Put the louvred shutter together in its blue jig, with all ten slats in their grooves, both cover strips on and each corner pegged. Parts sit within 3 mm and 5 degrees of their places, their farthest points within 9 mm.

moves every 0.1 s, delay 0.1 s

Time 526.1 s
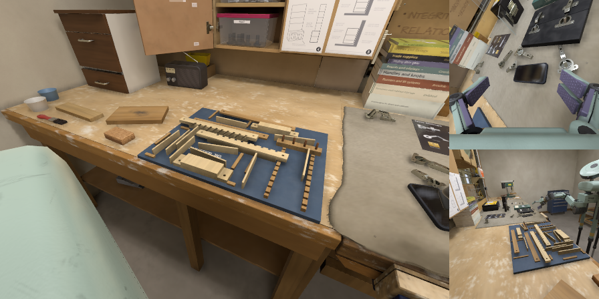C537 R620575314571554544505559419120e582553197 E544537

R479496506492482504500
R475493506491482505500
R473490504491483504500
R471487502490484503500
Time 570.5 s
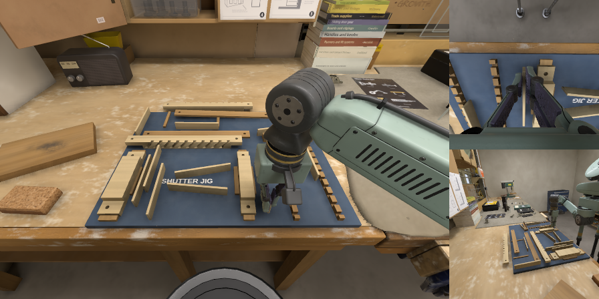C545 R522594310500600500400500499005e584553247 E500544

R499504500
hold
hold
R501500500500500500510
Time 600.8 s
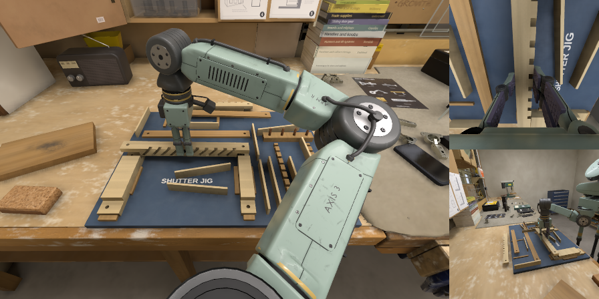C545 R470591352498600500500500400032e552551316 E500544

hold
R500503501
R500506501
R502505500
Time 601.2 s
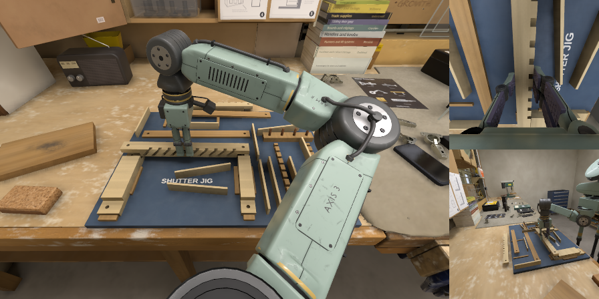C545 R470592352498600500500500400032e552551316 E500544

R503502500
R502502500
R500504500
R499507500500500499500
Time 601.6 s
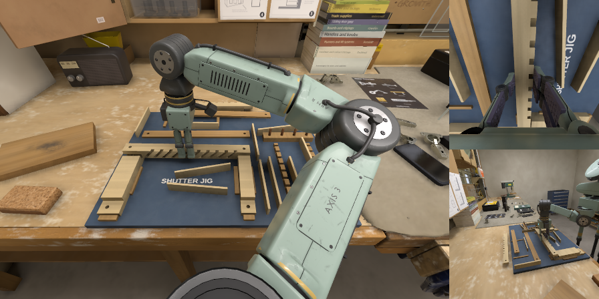C545 R471594352498600500500500400032e553553316 E500544

R499508499500500498500
R499506499
hold
hold
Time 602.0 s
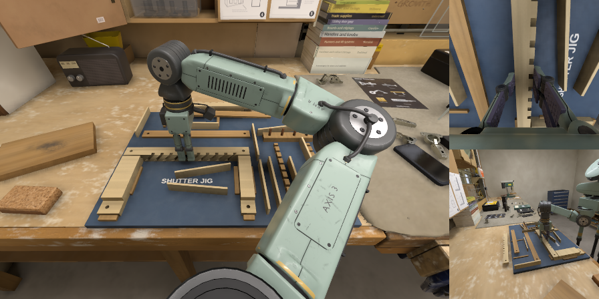C545 R470596352500600500500500400032e552553317 E500544

R500501501500500500510
R500501501500500500508
hold
hold
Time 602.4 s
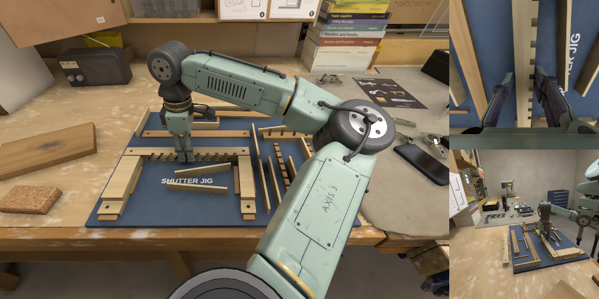C545 R470597352500600500500500400040e552553317 E500544

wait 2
R500492500
R500482501
R501470506e495484498
R502465514500500500497e492482499
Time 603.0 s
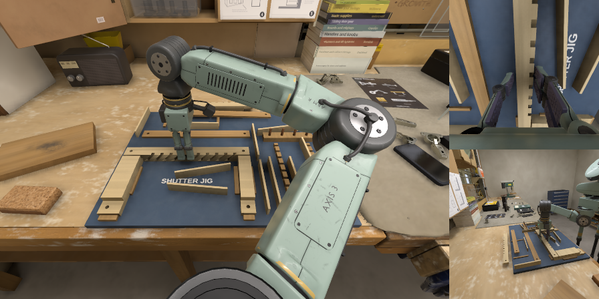C545 R470593352500600500500500400040e551552317 E500544

R505474531501500500500e488488504
R506489547502500500500e485498510
R508500555503500500500e484503513
R508502556503500500500e482504514
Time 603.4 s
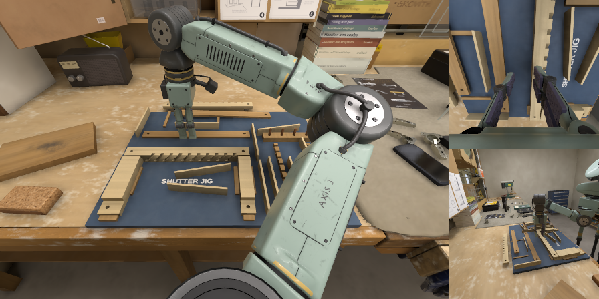C545 R472583364499600501500501400037e547548319 E500544

R508501556503500500500e480503514
R508501556503500499500e477501513
R508501556504500499500
R508501557
